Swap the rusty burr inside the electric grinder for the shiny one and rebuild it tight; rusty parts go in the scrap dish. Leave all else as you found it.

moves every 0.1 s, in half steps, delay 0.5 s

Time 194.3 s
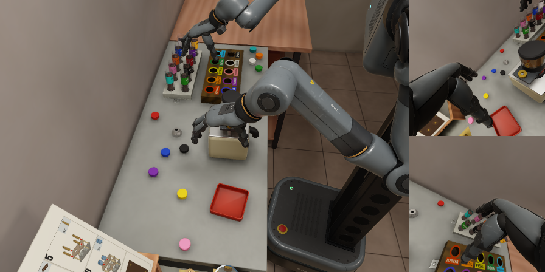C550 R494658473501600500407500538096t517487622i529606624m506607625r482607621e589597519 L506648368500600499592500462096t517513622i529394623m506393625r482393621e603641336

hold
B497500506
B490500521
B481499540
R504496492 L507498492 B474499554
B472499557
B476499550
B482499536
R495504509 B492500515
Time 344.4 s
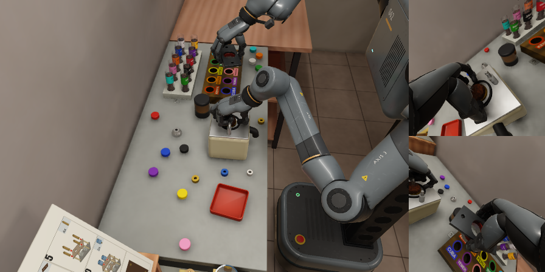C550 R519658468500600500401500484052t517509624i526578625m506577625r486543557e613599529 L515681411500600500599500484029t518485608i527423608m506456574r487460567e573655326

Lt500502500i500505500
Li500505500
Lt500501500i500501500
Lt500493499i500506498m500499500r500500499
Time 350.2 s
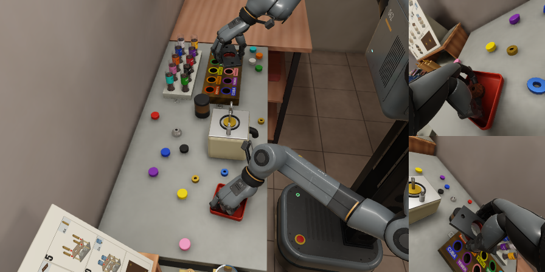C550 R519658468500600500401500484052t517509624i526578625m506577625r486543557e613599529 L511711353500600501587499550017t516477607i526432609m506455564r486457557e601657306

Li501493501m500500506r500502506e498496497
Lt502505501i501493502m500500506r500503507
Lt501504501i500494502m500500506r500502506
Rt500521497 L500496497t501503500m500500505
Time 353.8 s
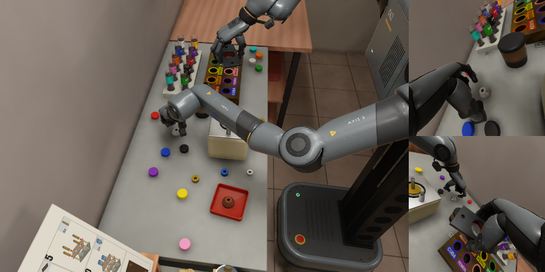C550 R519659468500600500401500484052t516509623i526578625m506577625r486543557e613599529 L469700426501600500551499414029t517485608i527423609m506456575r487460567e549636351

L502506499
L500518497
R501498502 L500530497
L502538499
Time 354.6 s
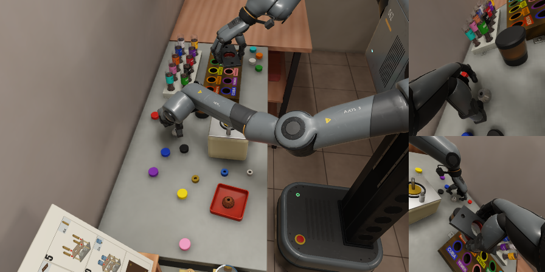C550 R519658468500600500401500484052t518509623i526578625m506577625r486543557e613599529 L468705428501600500546499411029t517485608i527423609m506456575r487460567e549634359

Rt500521498i500489498
Lt501497500i500503500
Lt500495500i499505500
hold
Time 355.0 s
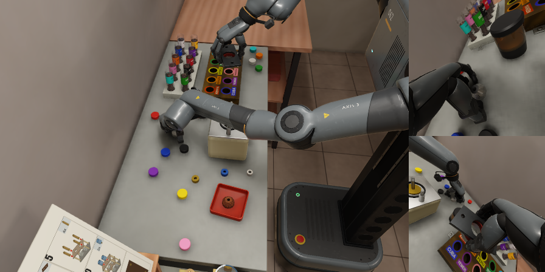C550 R519658468500600500401500484052t518509623i526578625m506577625r486543557e613599529 L468712427501600500546499411029t517485608i527423609m506456575r487460567e550634365

Lt500496500i500505501
R500498497 L500502497t500497500i499504501
Li499505501
Lt500502500i500501500
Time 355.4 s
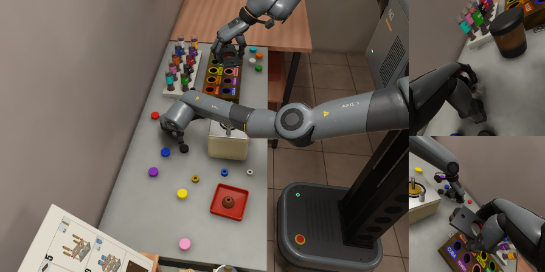C550 R519658468500600500401500484052t517509623i526578625m506577625r486543557e613599529 L468712428501600500546500411028t517485608i527423609m506456575r487460567e550634365

Lt501498499i500503499m500500499r500500499
Lt501494498i500506497m500500497r500500497
Lt501491498i499508497
Lm500500497r500500497
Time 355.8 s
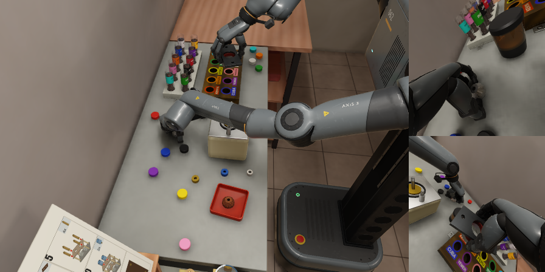C550 R519658468500600500401500484052t516509623i526577625m506577625r486543557e613599529 L468712428501600500546500411021t517480608i526429609m506456575r487460567e550634365

Lt501491498i500509497m500500497r500500497
Rt503522498i500490499 Lm500500497r500500497
Lm500500497r500500497
Lm500500497r500500497
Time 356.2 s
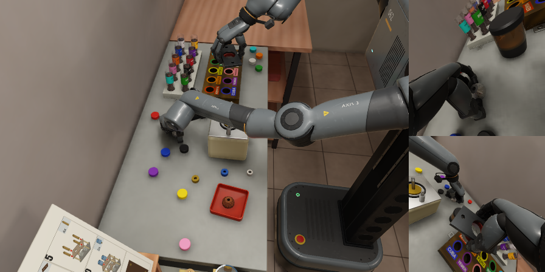C550 R519659468500600500401500484052t516509623i526577625m506577625r486543557e613599529 L468713428501600500546500411020t517479607i526430608m506456574r487460566e550634365

L500498500
L500484500m500500497r500499497
R500498500 L500468500
L500446500
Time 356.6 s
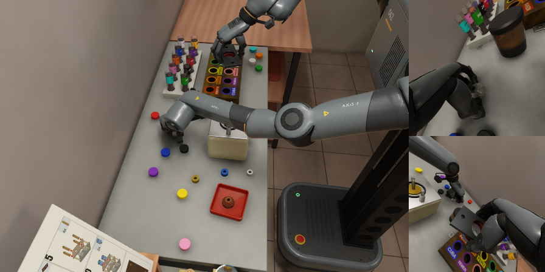C550 R519658468500600500401500484052t516509623i526577625m506577625r486543557e613599529 L468713427501600500546499411018t517478607i526431608m506456570r487460562e550634365

L504432499m500499498r500499499
L516430495500492500500
L531436488500484500500e504508421
L548440483500474500500
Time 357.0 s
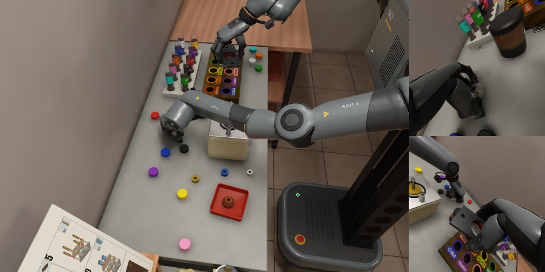C550 R519659468500600500401500484052t517509624i526578625m506577625r486543557e613599529 L468712428501600500546499411018t517478607i526431608m506456567r487460559e550635364

Rt500521498i500489498 L558442480500468500500
L562442479502466499500
L562440479502464499500
L564442481500464500500
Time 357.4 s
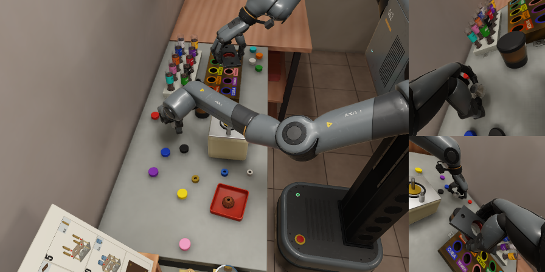C550 R519659468500600500401500484052t517509624i526578625m506577625r486543557e613599529 L469699427501600500548499412018t517478607i526431608m506455564r487458557e549635353

L562442482500466500500
L564442481500466497500
L562442479500464497500
L562450479500464500500
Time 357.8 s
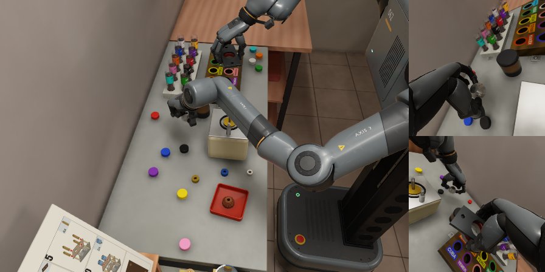C550 R519659467500600500401500484052t516509624i526578625m506577625r486543557e613599529 L480686423500600500566500425018t517478607i526431608m506455564r487458557e553639336

L562460479500466500500
L562476479499466498500
Rt503522498i500490499 L558492480499466498500
L549504485499472498500
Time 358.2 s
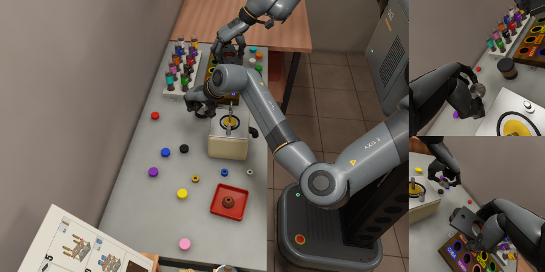C550 R519659468500600500401500484052t516509624i526577625m506577625r486543557e613599529 L494674418500600500583500445018t517478607i526431608m506455564r487458557e558642327

L535508490499480498500
L519504495
L507502499
L501500502499500498500
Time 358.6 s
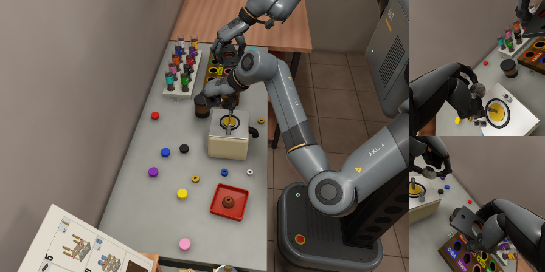C550 R519659468500600500401500484052t516509624i526577625m506577625r486543557e613599529 L507665413500600501595501469018t517478607i526431608m506455564r487458557e562645325

Le494494499
hold
hold
L500506497
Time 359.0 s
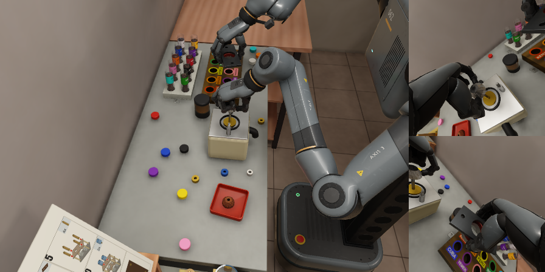C550 R519658468500600500401500484052t517509624i526578625m506577625r486543557e613599529 L515666411500600500599500484018t517478607i526431608m506455564r487458557e566649325

L499514496
L499516496
Rt500521498i500489498 L500512497
L500510500
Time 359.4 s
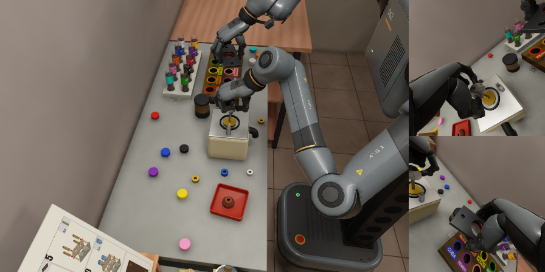C550 R519659468500600500401500484052t517509624i526578625m506577625r486543557e613599529 L515666411500600500599500484018t517478607i526431608m506455564r487458557e565648325

L500510500
L501506502
hold
hold
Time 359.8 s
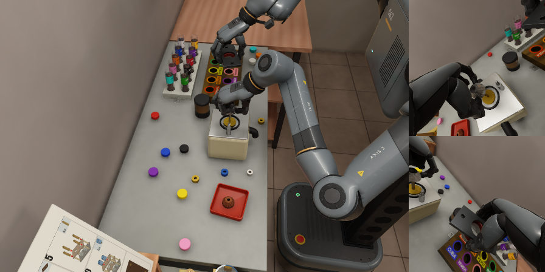C550 R519659468500600500401500484052t517509624i526578625m506577625r486543557e613599529 L515669410500600500599500484018t517478607i526431608m506455564r487458557e566649324

hold
L502510499
Rt503522498i500490499 L502522499
L500534497
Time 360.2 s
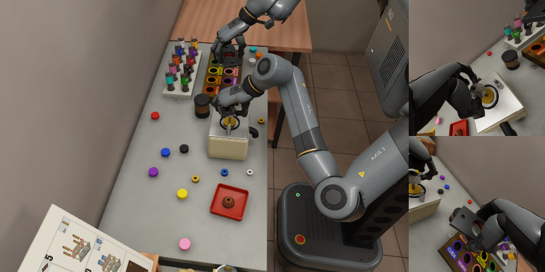C550 R519659468500600500401500484052t516509624i526577625m506577625r486543557e613599529 L515671410500600500599500484018t517478607i526431608m506455564r487458557e567649324

L502538499
L500532500
L500524500
L502514499
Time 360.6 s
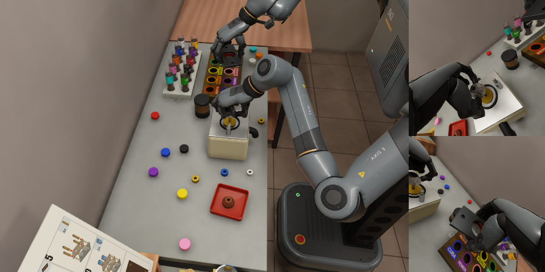C550 R519659468500600500401500484052t516509624i526577625m506577625r486543557e613599529 L515673410500600500599500484018t517478607i526431608m506455564r487458557e567649324

hold
hold
Lt501496499i499505499
Lt500501500i500501500
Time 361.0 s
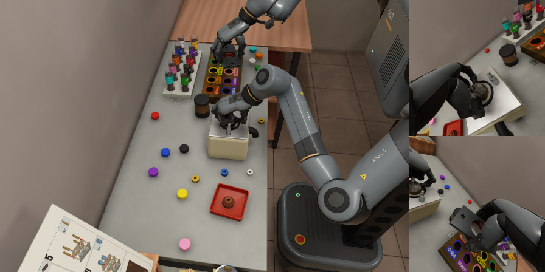C550 R519659468500600500401500484052t517509624i526578625m506577625r486543557e613599529 L515680410500600500599500484018t517478607i526431608m506455564r487458557e569651323

Li500499500
Lt500502500i500498500
Lt500502500i500498500
Rt501521497i500489498 Lt500503500i500497500
Lt501506500i501494500m500501504r500500503
Li500495500m500500506r500501505
Lt501505500m500500506r500503507
Lt500501500i500498500m500500506r500501508
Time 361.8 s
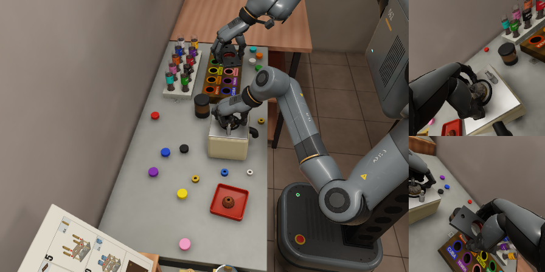C550 R519659468500600500401500484052t517509624i526578625m506577625r486543557e613599529 L515681410500600500599500484021t516479608i526429609m506455564r487458557e570652323

L499494498m500501505r500500508
L502480499i500500501m500501504r500499508
L502462499r500499506
L500444497i500501500e481484502
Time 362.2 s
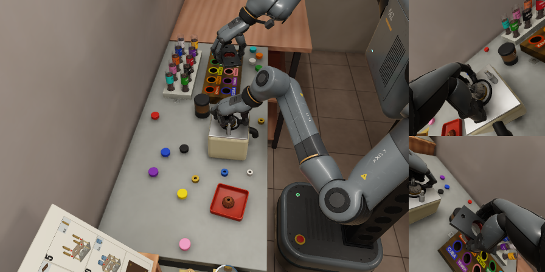C550 R519659468500600500401500484052t517509624i526578625m506577625r486543557e613599529 L515681410500600500599500484028t517485608i527424608m506455568r487459560e570652323

L500442500r500500499
L501454502r500501496
L501472502
Lr500500497
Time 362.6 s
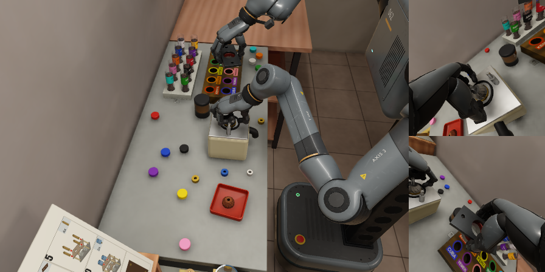C550 R519659468500600500401500484052t517509623i526578625m506577625r486543557e613599529 L515678410500600500599500484029t517485608i527422609m506456574r487460570e569651323

hold
Lr500500499
hold
Lt500500501i500499502m500500501
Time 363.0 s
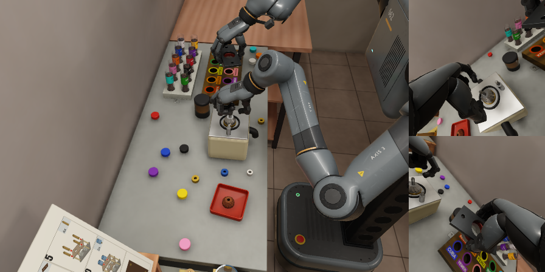C550 R519659468500600500401500484052t517509623i526578625m506577625r486543557e613599529 L515668410500600500599500484028t517485608i527423609m506456574r487460569e566649324

Lt500504508i500493510m500499512
Lt500513514i501482515m500490532
Lt500524513i502477512m500462546
Lt500523506i502482505m500440537
Lm500453519
Lt500507499i501495499m500471502
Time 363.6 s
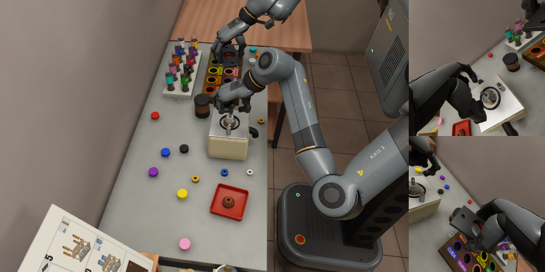C550 R519659468500600500401500484052t517509623i526578625m506577625r486543557e613599529 L515667410500600500599500484029t517485608i527422610m506456575r487460567e565648325

Lm500488499
hold
hold
L508496484t500496501i499508501m500505500
